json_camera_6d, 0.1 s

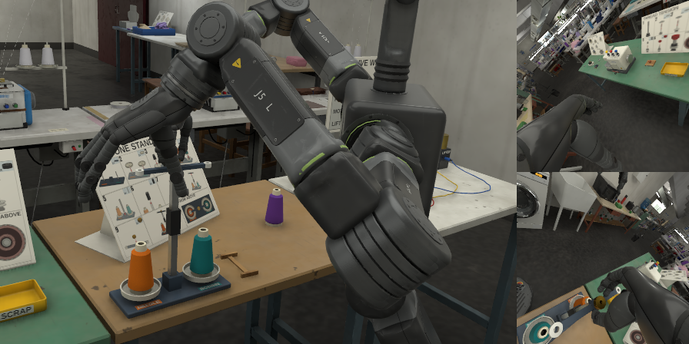R -182 -30 1206, -7 94 32, -38 27 -88, 33, tips 15 23 125, 23 71 125, 6 71 125, -10 39 64, -21 39 59. L -158 21 710, -7 94 33, 99 1 16, 96, tips 15 12 123, 21 -106 124, 4 -106 125, -13 -107 122, -28 -104 102. Base. Camera 711, 7 -94 -32
{"right": {"position": [-0.182, -0.030, 1.206], "rotation": [0.922, 0.186, -0.340, -0.381, 0.272, -0.884], "gripper": 0.033, "thumb": [0.015, 0.023, 0.125], "index": [0.023, 0.071, 0.125], "middle": [0.006, 0.071, 0.125], "ring": [-0.010, 0.039, 0.064], "little": [-0.021, 0.039, 0.059]}, "left": {"position": [-0.158, 0.021, 0.710], "rotation": [-0.148, -0.335, 0.930, 0.987, 0.014, 0.162], "gripper": 0.096, "thumb": [0.015, 0.012, 0.123], "index": [0.021, -0.106, 0.124], "middle": [0.004, -0.106, 0.125], "ring": [-0.013, -0.107, 0.122], "little": [-0.028, -0.104, 0.102]}, "base": [0.000, 0.000, 0.000]}

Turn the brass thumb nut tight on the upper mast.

{"right": {"position": [-0.183, -0.030, 1.206], "rotation": [0.997, 0.057, 0.055, 0.034, 0.325, -0.945], "gripper": 0.034, "thumb": [0.015, 0.022, 0.125], "index": [0.024, 0.071, 0.126], "middle": [0.006, 0.071, 0.125], "ring": [-0.010, 0.040, 0.065], "little": [-0.021, 0.039, 0.059]}, "left": {"position": [-0.158, 0.020, 0.710], "rotation": [-0.148, -0.334, 0.931, 0.987, 0.013, 0.162], "gripper": 0.096, "thumb": [0.015, 0.012, 0.123], "index": [0.021, -0.106, 0.124], "middle": [0.004, -0.106, 0.125], "ring": [-0.013, -0.107, 0.122], "little": [-0.028, -0.104, 0.102]}, "base": [0.000, 0.000, 0.000]}
